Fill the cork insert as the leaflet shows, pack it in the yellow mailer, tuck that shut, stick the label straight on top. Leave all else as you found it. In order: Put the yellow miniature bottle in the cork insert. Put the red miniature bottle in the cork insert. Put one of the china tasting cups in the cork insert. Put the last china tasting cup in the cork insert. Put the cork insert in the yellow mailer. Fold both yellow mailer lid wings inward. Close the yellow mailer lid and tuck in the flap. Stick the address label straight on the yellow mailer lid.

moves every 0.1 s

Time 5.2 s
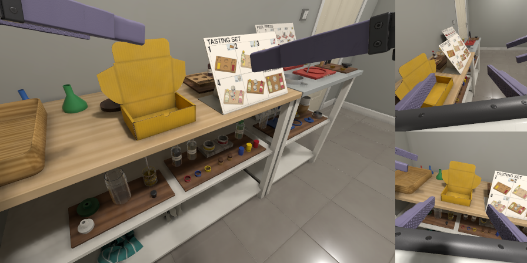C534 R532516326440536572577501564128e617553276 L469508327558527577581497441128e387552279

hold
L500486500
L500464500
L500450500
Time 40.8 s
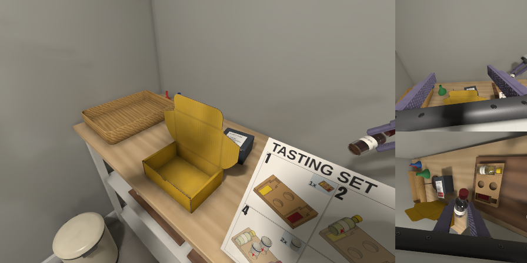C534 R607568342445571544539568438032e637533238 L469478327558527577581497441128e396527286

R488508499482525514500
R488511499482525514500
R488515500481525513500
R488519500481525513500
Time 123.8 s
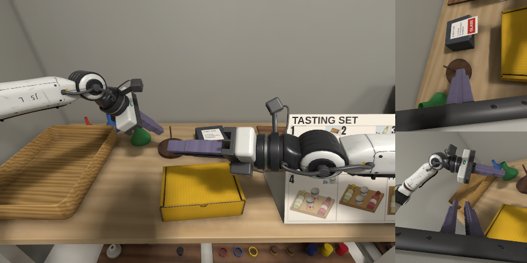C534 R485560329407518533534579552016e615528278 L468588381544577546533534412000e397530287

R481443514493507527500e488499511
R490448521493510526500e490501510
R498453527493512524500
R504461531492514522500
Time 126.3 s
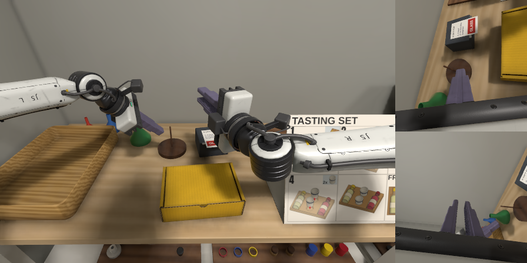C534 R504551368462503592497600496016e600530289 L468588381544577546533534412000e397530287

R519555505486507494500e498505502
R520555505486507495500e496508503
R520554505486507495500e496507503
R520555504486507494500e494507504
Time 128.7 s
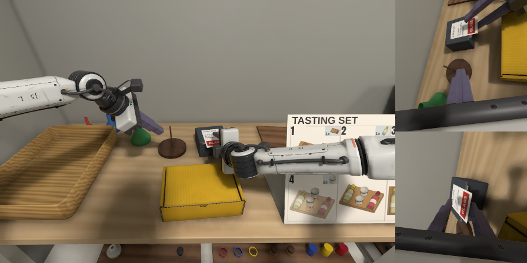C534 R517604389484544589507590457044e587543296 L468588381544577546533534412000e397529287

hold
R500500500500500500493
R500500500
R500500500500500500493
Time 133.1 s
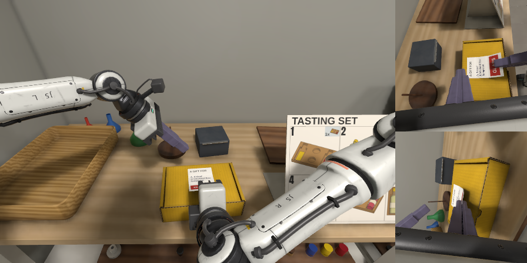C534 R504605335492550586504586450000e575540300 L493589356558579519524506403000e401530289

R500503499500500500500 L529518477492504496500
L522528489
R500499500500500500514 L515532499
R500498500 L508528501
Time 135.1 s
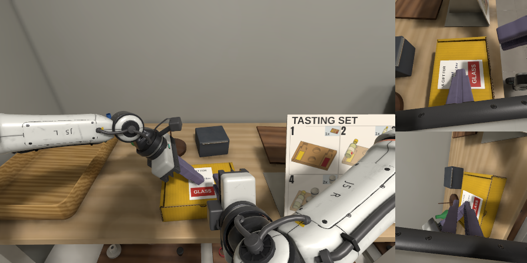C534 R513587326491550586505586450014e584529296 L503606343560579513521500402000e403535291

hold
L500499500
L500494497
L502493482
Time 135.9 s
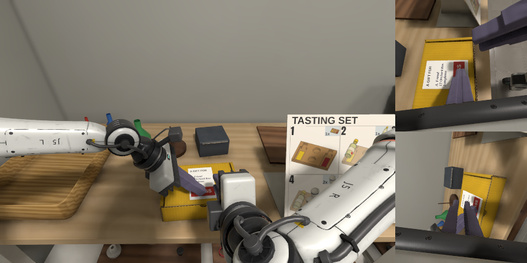C534 R513587326491550586505587450014e583529296 L504607333560579513522500402000e400533289

L500504500
L500499500
L499491500499500500540
L498475500500500500540
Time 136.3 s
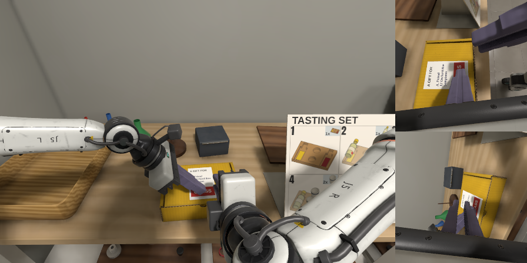C534 R513587326491550586505587450014e583529296 L503604333560579513522499402000e399532289

L495462499500500500540
L491457498500500500540e491480490
L487459498500500500533
L486459497
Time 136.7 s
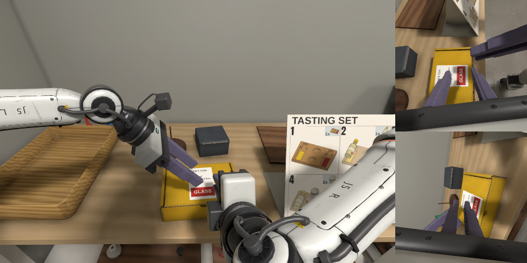C534 R513587326491550586505587450014e583529296 L499586332560578514522500402050e395525285

L487462497
L492476498
hold
hold
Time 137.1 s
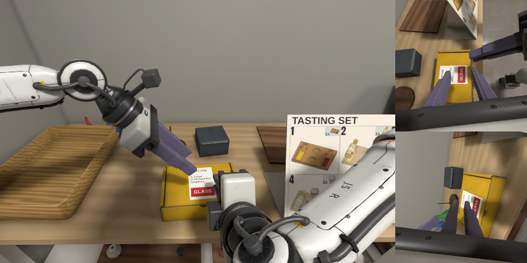C534 R513587326491550586505587450014e583529296 L496577332560579513522500402050e392522281

hold
R500500500 L500500500
hold
R506495504496500499540
R515485509489500499540
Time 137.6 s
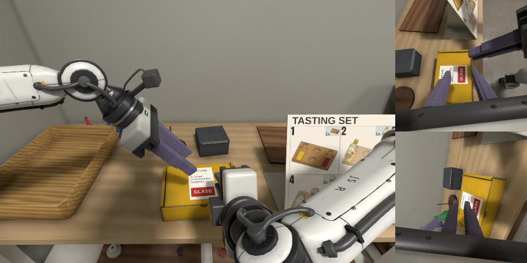C534 R514586327492554584506584446014e585528296 L496577332561578513522500402050e393522281

R521477513484500499540
R522475513483500499540
R521475513483500499531
R521475513483500498500
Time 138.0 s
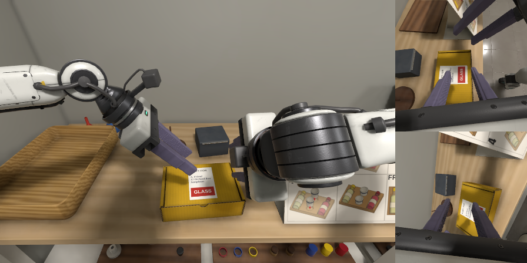C534 R524575333493574567507568427058e602519285 L496577332561578513522500402050e393522281

R522475512483500498500
R522475512483500499500
R517480509487500499500
R507491503493500499500
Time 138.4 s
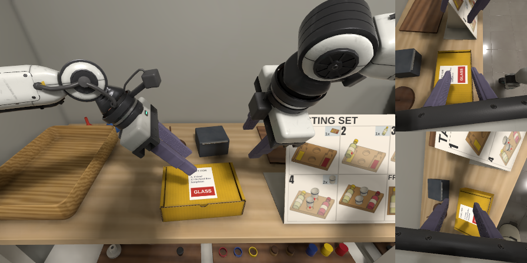C534 R532565337495587550508550414060e606515281 L496578332560579513522500402050e392522281

R501498500
R500500500
hold
hold
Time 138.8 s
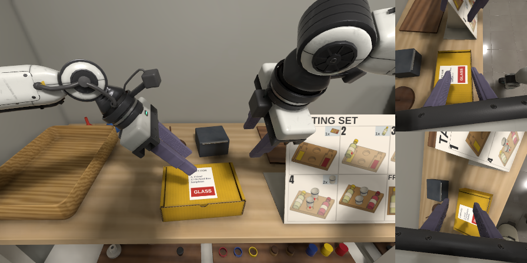C534 R532565337495587549508550414060e606515281 L496577332560579513522500402050e392522281

hold
hold
hold
hold
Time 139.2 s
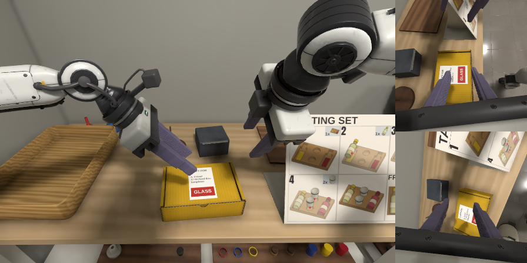C534 R532565337495587549508550414060e606515281 L496577332560579513522500402050e393522281

hold
hold
hold
hold
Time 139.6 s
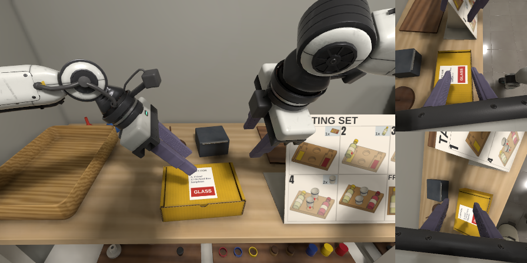C534 R532565337495587549508550414060e606515281 L496577332560579513522500402050e393522281

done
